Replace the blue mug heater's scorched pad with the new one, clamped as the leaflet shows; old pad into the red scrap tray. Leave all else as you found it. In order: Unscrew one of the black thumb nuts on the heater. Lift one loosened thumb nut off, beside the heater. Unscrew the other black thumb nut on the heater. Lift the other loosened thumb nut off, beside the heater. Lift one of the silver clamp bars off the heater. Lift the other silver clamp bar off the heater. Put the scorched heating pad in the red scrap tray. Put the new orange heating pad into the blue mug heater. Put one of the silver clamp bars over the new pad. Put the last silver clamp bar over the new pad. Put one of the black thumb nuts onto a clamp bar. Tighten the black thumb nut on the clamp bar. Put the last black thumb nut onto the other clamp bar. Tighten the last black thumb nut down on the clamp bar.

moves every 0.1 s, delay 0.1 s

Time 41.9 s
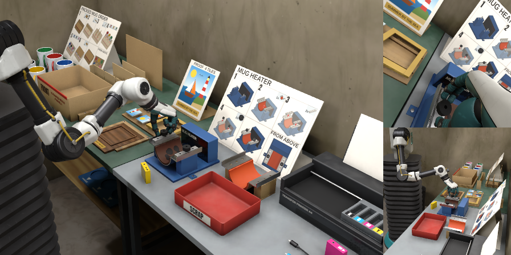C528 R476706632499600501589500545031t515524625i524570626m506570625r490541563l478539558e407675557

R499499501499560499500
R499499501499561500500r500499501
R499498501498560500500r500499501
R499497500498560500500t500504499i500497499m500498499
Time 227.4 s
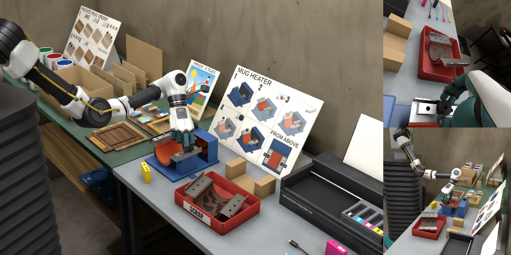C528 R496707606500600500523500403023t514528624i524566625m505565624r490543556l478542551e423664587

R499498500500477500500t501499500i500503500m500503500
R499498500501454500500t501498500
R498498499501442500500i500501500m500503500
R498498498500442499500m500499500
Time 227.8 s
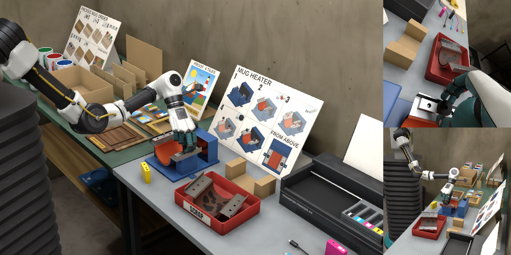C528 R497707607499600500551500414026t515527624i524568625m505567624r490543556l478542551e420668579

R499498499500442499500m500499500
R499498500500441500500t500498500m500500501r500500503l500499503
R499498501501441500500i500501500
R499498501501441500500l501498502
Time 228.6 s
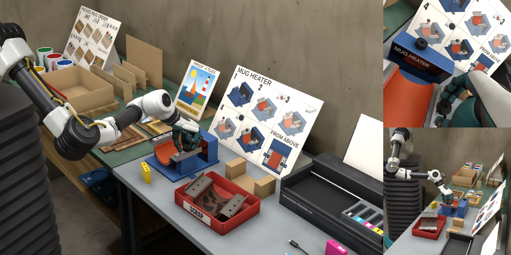C528 R496707606500600499584501555030t515524624i524569625m506569625r490542560l479540555e426652529

R501498501501465500500r500501503l500500502
R501498501501467501500r500500502
R501498501501468501500r500500502l500500501
R500497500500468500500
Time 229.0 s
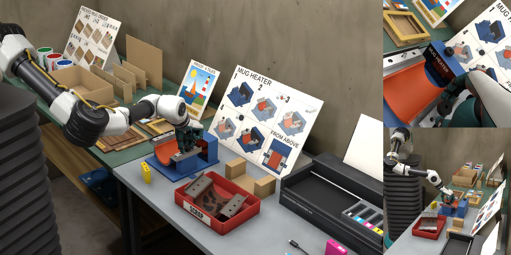C528 R496707606500600499545501589030t515524624i524569625m506569625r490541565l479539559e433640527

R499498500500467500500
R499498501500464500500
R499498501500460500500
R499498501500457500500t500503500i500498500m500498500
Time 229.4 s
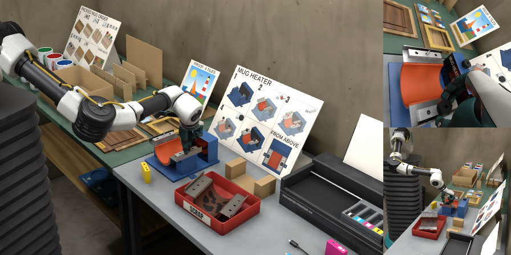C528 R497707606500600499500501600030t515524624i524569625m506569625r490540566l478539559e437642535

R499498501500455500500t500505499i500499500
R499499501500455500500t500502500i500498500
R497498501499463501500t500505499i500498500m500497499r500500499
R496497501499479501500t500500501i500500501m500499500r500499500
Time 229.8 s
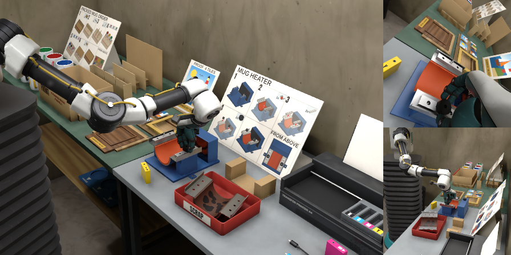C528 R497707606501600501443500582025t515528624i524568625m506567625r490540566l478539559e441647558

Rt501509498i499497499m500496499r500500498l501500499
Rt501517495i499493498m499493498r500500497l501500497
Rt501516495i499494498m499494498
Rt502518494i499493498m500494497r500500497
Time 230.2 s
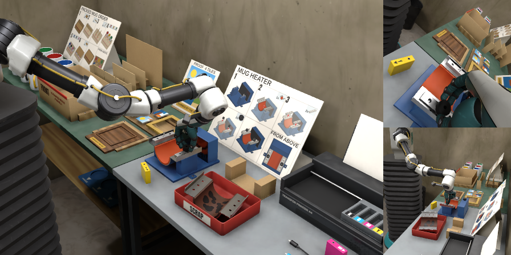C528 R497707606500600501429499570021t515529624i523565624m506564624r490540564l479539558e442646567

R498498500499508499500r500500497l500500498
R498499500499525499500t503519495i499492498m500493498l500500498
R498498499499539499500r500500497l500501498
R498498498500545500500l501501498
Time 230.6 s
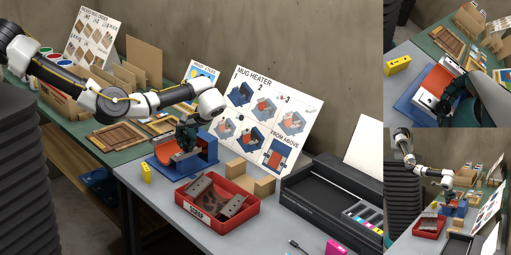C528 R497707607500600499439500580019t515530623i523565624m506563623r490540561l479540555e441647560

R498499499501546500500t502518494r500501497l500501498
R498499500501544500500
R498499501500540499500t503518494i499491498m500492497l500501498
R498499501500535499500r499501499
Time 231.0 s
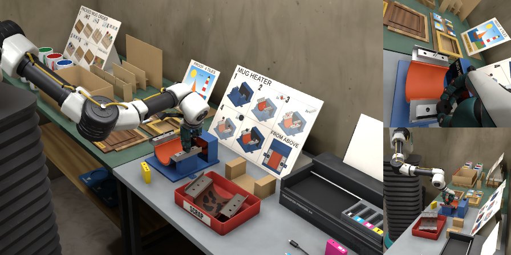C528 R497707606500600499497501600019t514531624i523565625m506564624r491541558l479541553e437643536

R498499501500533499500
R498499501501534500500
R498498501501534500500t506518494r500501499l500500499
R499498501500534499500
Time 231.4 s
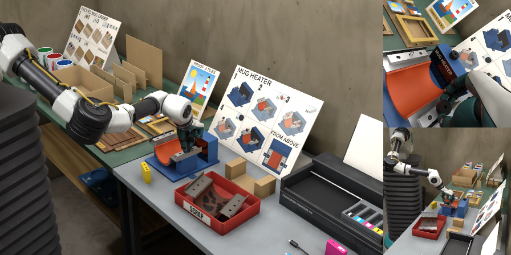C528 R496707606499600500543501590019t512530624i523564625m506564624r490542557l479542551e433640527

R499499501500538499500
R499498501500544499500
R499498501500549499500
R500499501499554499500t508518494m499491496r500501500
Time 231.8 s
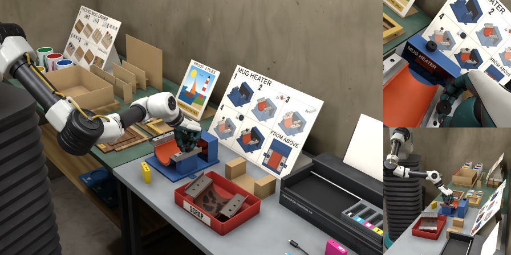C528 R496707606499600501582500557019t512530624i524564625m506564625r490542556l478542551e427650528

R500498501499557500500
R500498501499558500500t511518494
R500498501499558500500
R500498500498558500500
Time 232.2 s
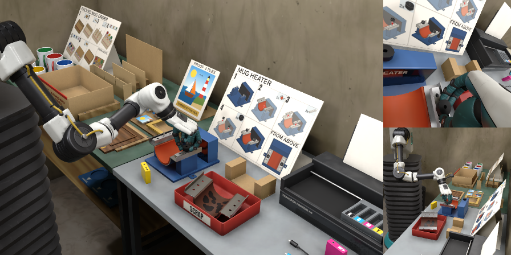C528 R496707606499600501599501484018t510530623i524564625m506563624r490543556l478542551e417668550

R499498500498549499500
R499498502499529499500
R500498502t513518494i498491497m500494498
hold
